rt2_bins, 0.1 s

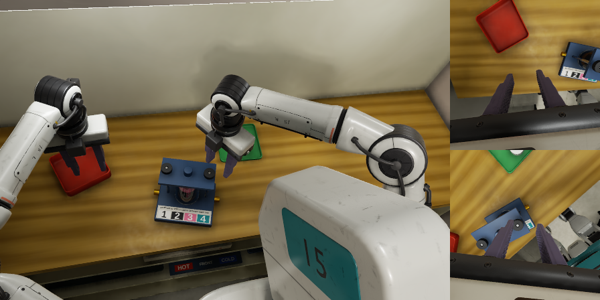R 458 34 219, -1 -1 -100, -80 -59 1, 48. L 495 341 215, 0 0 -100, 6 -100 0, 48. Camera 43 187 990, 50 -19 -85, -19 -98 11

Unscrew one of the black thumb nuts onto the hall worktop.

0 129 133 127 128 128 94 159 128 128 128 128 128 128 159
